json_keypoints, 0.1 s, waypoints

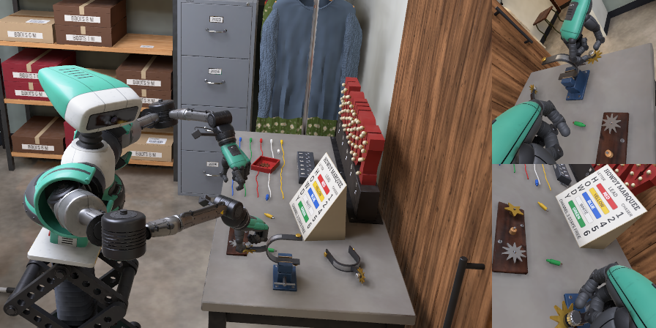R 513 -117 110, 5 4 -100, 63 77 7, 12, tips 17 28 106, 17 67 108, 7 43 74, -10 40 66, -22 39 59. L 461 136 177, -1 0 -100, -58 82 1, 34, tips 15 -13 109, 15 -81 110, 6 -43 74, -10 -40 66, -21 -39 60. Base. Camera 438 -1522 1033, 4 91 -42, 100 -2 5
{"right": {"points": [506.4, -121.8, 229.6, 502.9, -128.9, 108.8, 523.2, -104.1, 111.0], "thumb": [17.3, 27.8, 106.0], "index": [17.3, 66.8, 107.5], "middle": [6.6, 43.1, 73.9], "ring": [-10.2, 40.4, 66.1], "little": [-21.7, 39.3, 59.2]}, "left": {"points": [461.6, 135.3, 297.1, 445.3, 157.7, 177.3, 476.5, 113.4, 177.0], "thumb": [15.3, -12.8, 109.4], "index": [15.4, -80.6, 110.5], "middle": [6.2, -43.4, 73.8], "ring": [-10.0, -40.3, 65.8], "little": [-21.5, -38.7, 59.6]}, "base": [0.0, 0.0, 0.000]}

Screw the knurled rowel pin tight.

{"right": {"points": [510.8, -122.8, 230.4, 511.1, -129.5, 109.7, 515.9, -100.6, 111.7], "thumb": [17.3, 30.8, 106.0], "index": [17.3, 63.8, 107.5], "middle": [6.6, 43.9, 73.1], "ring": [-10.2, 40.6, 66.1], "little": [-21.3, 39.3, 58.5]}, "left": {"points": [461.2, 134.9, 297.1, 445.0, 157.6, 177.2, 476.0, 112.7, 177.0], "thumb": [14.8, -13.2, 109.5], "index": [14.9, -80.6, 110.5], "middle": [6.2, -43.4, 73.9], "ring": [-10.2, -41.0, 65.0], "little": [-20.9, -39.0, 59.0]}, "base": [0.3, -0.6, 0.000]}
